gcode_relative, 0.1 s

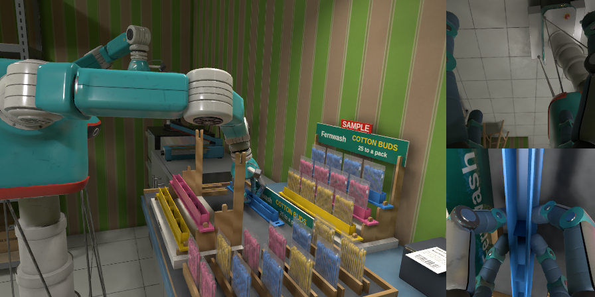R 572 -189 38, 27 -2 -96, -63 75 -19, 26, tips 0 -19 122, 21 0 123, 0 21 122, -19 0 122. L 332 269 321, 0 0 -100, 62 -78 0, 126, tips 0 73 123, 73 0 123, 0 -73 123, -73 0 123. Base. Camera 108 -936 372, 43 88 -21, 90 -43 3

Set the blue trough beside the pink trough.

T1 G91 G1 X-1.7 Y-1.7 Z9.6 A0.0 B0.0 C0.0 S11.6
